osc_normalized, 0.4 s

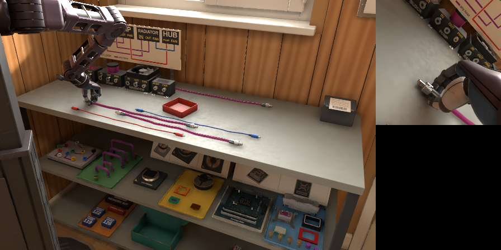R 441 -306 13, 1 0 -100, 73 -68 1, 13, tips 13 24 105, 20 50 106, 5 49 105, -8 34 55, -18 33 50. Base. Camera -896 -276 592, 83 -30 -48, -33 -94 2

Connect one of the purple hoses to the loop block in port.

[0.000, 0.000, 0.000, 0.000, 0.000, 0.000, 1.00, 0.016, 0.132, -0.065, -0.013, -0.066, -0.030, -0.005, -0.067, -0.034, 0.000, 0.000, -0.015, 0.004, 0.005, -0.013, 0.000, 0.000, 0.000]
